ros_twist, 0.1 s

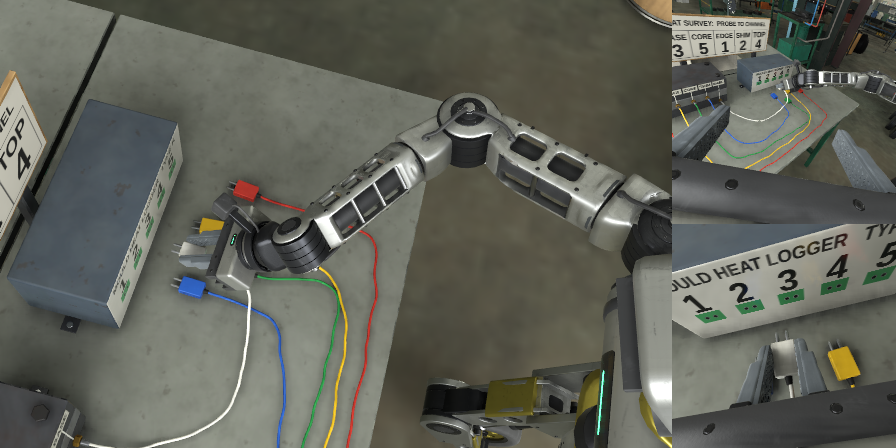R 648 -136 58, 75 -2 -66, -2 -100 1, 24. L 266 298 373, 63 -70 -32, -74 -67 1, 110. Camera 460 249 1108, -1 -42 -91, -97 -23 11

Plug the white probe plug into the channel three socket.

right_twist: {linear: {x: 0.094, y: -0.055, z: 0.005}, angular: {x: 0.00, y: 0.01, z: 0.03}}
right_gripper: {position: 0.000}
left_twist: {linear: {x: 0.000, y: 0.000, z: 0.000}, angular: {x: 0.00, y: 0.00, z: 0.00}}
left_gripper: {position: 0.110}
